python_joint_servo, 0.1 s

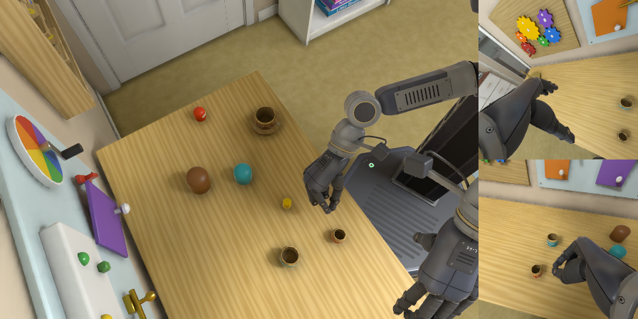R joints 67 -33 -22 105 35 -51 -27, 369 -209 73, 26 46 -85, 87 -50 0, 0, tips 15 40 124, 17 52 126, 6 44 69, -10 41 61, -22 40 55. L joints -64 36 27 97 -42 -96 36, 462 -46 289, 3 -7 -100, -97 -25 -1, 96, tips 15 12 123, 21 -106 124, 4 -106 125, -13 -107 122, -28 -104 102. Torso joints 665. Camera 659 -184 898, -30 -29 -91, -60 80 -6
right.servo_j([1.173, -0.575, -0.388, 1.832, 0.607, -0.883, -0.476])
right.gripper.move(0.000)
right.move_thumb(0.015, 0.040, 0.124)
right.move_index(0.017, 0.052, 0.126)
right.move_middle(0.006, 0.044, 0.069)
right.move_ring(-0.010, 0.041, 0.061)
right.move_little(-0.022, 0.040, 0.055)
left.servo_j([-1.120, 0.634, 0.469, 1.690, -0.735, -1.681, 0.633])
left.gripper.move(0.096)
left.move_thumb(0.015, 0.012, 0.123)
left.move_index(0.021, -0.106, 0.124)
left.move_middle(0.004, -0.106, 0.125)
left.move_ring(-0.013, -0.107, 0.122)
left.move_little(-0.028, -0.104, 0.102)
torso.move(0.665)

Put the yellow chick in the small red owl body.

right.servo_j([1.176, -0.475, -0.335, 1.822, 0.645, -0.977, -0.462])
right.gripper.move(0.017)
right.move_thumb(0.015, 0.021, 0.124)
right.move_index(0.016, 0.072, 0.126)
right.move_middle(0.006, 0.044, 0.074)
right.move_ring(-0.011, 0.042, 0.064)
right.move_little(-0.021, 0.040, 0.057)
left.servo_j([-1.120, 0.635, 0.469, 1.689, -0.735, -1.681, 0.633])
